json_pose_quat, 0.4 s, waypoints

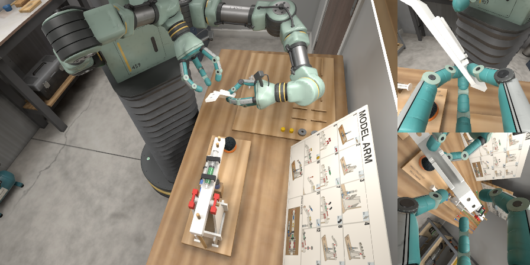R 413 99 307, 71 7 -70, 68 -33 65, 54, tips 0 -35 147, 30 17 147, -30 18 146. L 425 170 204, -68 -68 -26, -68 45 58, 3, tips 0 14 146, 5 -5 146, -7 -5 144. Base. Camera 896 -140 799, -56 20 -81, 50 85 -13
{"right": {"position": [0.413, 0.099, 0.307], "rotation": [0.197, 0.745, 0.544, 0.332], "gripper": 0.054, "thumb": [0.000, -0.035, 0.147], "index": [0.030, 0.017, 0.147], "middle": [-0.030, 0.018, 0.146]}, "left": {"position": [0.425, 0.170, 0.204], "rotation": [0.606, 0.521, -0.599, 0.042], "gripper": 0.003, "thumb": [0.000, 0.014, 0.146], "index": [0.005, -0.005, 0.146], "middle": [-0.007, -0.005, 0.144]}, "base": [0.000, 0.000, 0.000]}

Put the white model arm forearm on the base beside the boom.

{"right": {"position": [0.395, 0.123, 0.283], "rotation": [0.284, 0.721, 0.573, 0.266]}, "left": {"position": [0.427, 0.162, 0.209], "rotation": [0.627, 0.524, -0.575, 0.034], "gripper": 0.000, "thumb": [0.000, 0.001, 0.139], "index": [-0.010, 0.005, 0.135], "middle": [0.005, 0.003, 0.136]}, "base": [0.000, 0.000, 0.001]}
